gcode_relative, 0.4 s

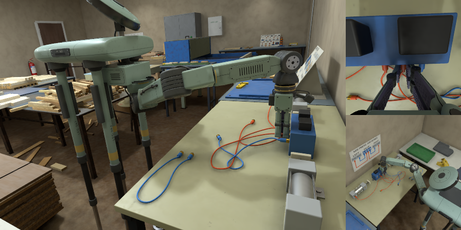R 835 -34 904, 2 0 -100, -5 -100 0, 12. Base. Camera 838 -841 1255, -45 83 -33, 89 45 -9

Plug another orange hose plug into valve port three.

G91 G1 X-0.6 Y-0.3 Z-0.3 A0.0 B0.0 C0.0 S27.6
